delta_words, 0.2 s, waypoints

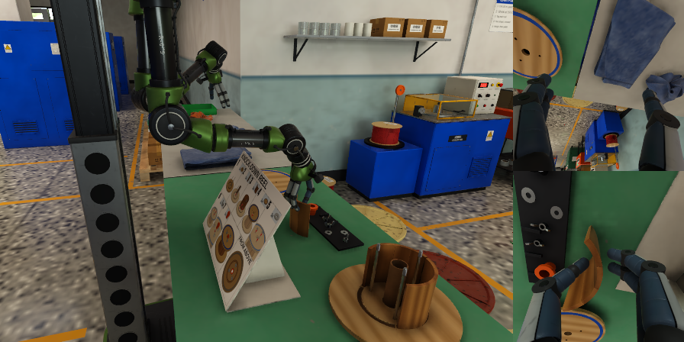R 147 474 940, -4 100 -3, -77 -5 -63, 26, tips 0 -22 146, 12 21 147, -12 21 147. L -175 227 1508, 14 97 21, -53 -11 84, 126, tips 0 75 145, 12 -74 147, -12 -74 147. Base. Camera 1385, 0 36 93, 100 -1 0

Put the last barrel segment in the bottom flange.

R down 1 close 10t500506500i500495500m500494500 L right 0 B500500500
